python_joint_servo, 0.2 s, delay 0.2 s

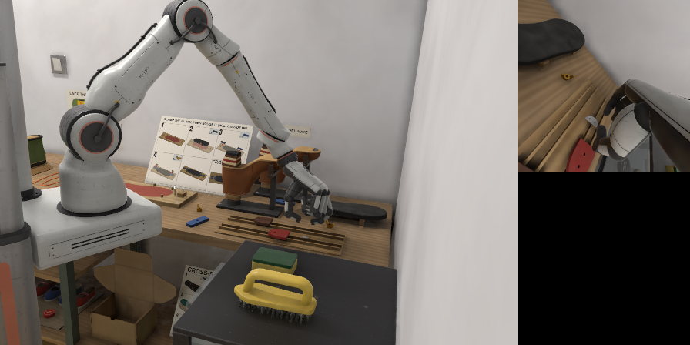R joints 11 37 106 -72 42 82, 613 -214 61, -20 -7 -98, 54 -84 -5, 13, tips 24 42 155, 25 91 157, 9 61 105, -14 57 94, -30 56 85. Torso joints 579. Base. Camera -328 -963 577, 67 69 -29, 72 -69 5
arm.servo_j([0.185, 0.637, 1.851, -1.265, 0.732, 1.439])
arm.gripper.move(0.013)
arm.move_thumb(0.024, 0.042, 0.155)
arm.move_index(0.025, 0.091, 0.157)
arm.move_middle(0.009, 0.061, 0.105)
arm.move_ring(-0.014, 0.057, 0.094)
arm.move_little(-0.030, 0.056, 0.085)
torso.move(0.579)
base.move(0.000, 0.000, 0.000)

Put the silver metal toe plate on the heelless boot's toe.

arm.servo_j([0.191, 0.658, 1.847, -1.301, 0.718, 1.479])
arm.move_index(0.024, 0.091, 0.157)
arm.move_middle(0.008, 0.062, 0.105)
arm.move_little(-0.029, 0.056, 0.084)
